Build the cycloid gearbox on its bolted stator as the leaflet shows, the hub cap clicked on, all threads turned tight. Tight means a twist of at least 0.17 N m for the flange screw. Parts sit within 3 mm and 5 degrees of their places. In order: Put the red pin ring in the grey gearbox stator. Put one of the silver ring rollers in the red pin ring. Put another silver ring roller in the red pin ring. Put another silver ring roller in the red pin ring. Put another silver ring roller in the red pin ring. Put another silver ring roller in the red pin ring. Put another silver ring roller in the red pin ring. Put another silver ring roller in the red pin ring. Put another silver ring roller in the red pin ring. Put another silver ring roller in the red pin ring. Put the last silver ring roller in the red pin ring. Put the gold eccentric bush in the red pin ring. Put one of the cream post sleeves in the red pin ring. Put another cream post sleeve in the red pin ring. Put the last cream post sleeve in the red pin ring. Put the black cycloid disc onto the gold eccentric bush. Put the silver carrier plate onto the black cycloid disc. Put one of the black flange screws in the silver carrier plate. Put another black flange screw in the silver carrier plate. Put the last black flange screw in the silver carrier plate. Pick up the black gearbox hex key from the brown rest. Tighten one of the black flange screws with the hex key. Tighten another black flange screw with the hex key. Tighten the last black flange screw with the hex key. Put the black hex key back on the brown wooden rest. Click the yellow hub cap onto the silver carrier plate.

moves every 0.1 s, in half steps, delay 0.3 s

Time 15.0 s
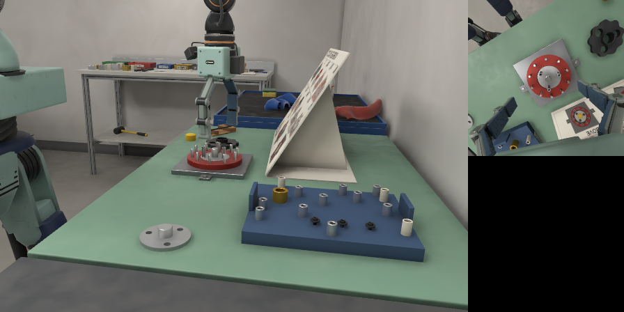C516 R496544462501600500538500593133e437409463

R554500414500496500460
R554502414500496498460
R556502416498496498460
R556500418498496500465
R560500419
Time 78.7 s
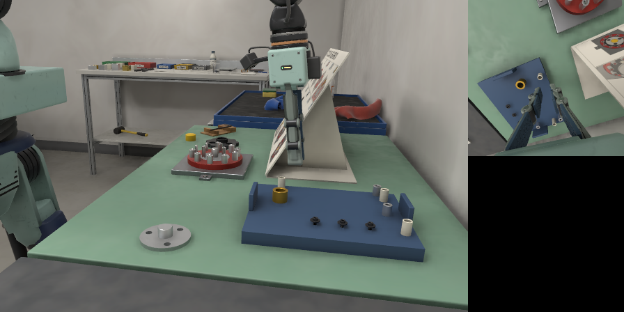C516 R533544421512599496528500596022e454422440

R579500432499496492500
R572506436499498492500
R565514445497498492500
R546524463
R522528482
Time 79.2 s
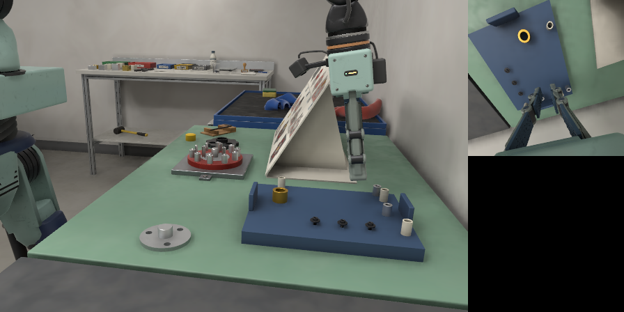C516 R555544402518598496524500597022e463440428

R508522495
hold
R502502502
hold
hold
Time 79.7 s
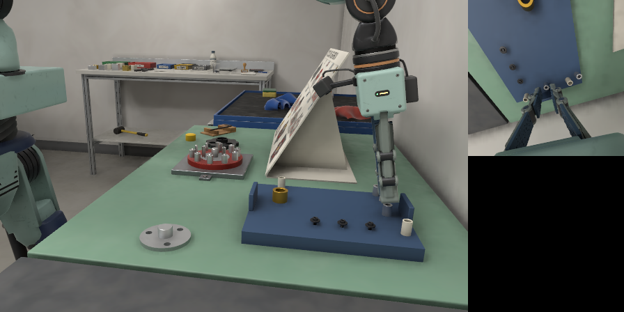C516 R563550395520598495523500597022e468458422

R500476500
R500458500500500498500
R502476500499500494500
R504510502499500492500
R504526502499500494500
R500526500
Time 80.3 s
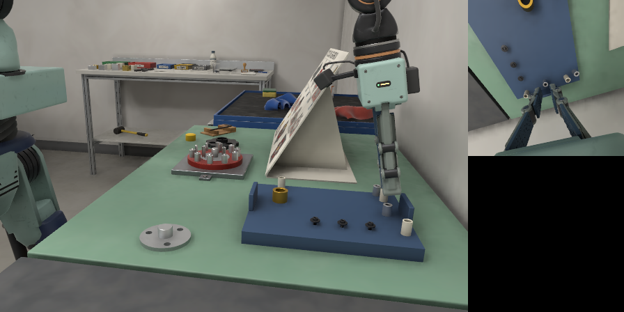C516 R563545395521598495523500597022e467454423

R498518500
hold
R500502500
hold
hold
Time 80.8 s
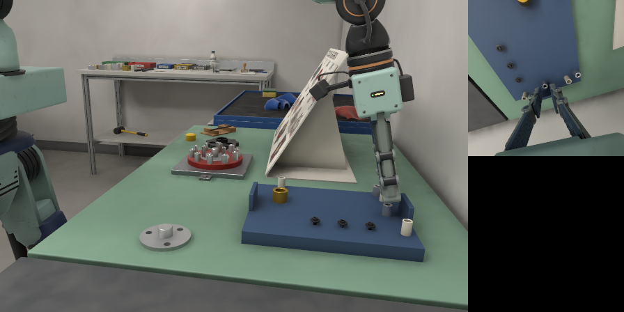C516 R564549395525597494523500597022e467453423

hold
R498510498
R498522498
R498524498
R500514500
R500506500
hold
